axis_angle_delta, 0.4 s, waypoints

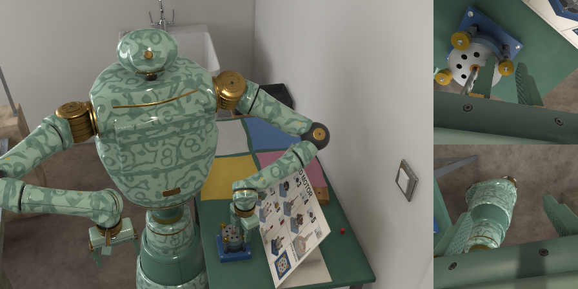R 354 -208 275, 0 1 -100, 1 -100 -1, 98. L 276 207 105, 0 0 -100, 98 19 0, 29. Base. Camera 1215 -180 1335, -74 23 -63, 32 95 -2

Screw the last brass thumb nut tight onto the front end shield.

right position: 0.0 0.0 0.0
left position: 0.0 0.0 0.0; rotation: 0.00 -0.01 1.00 2.8; gripper: 3.1
base: 0.0 0.0 0.0
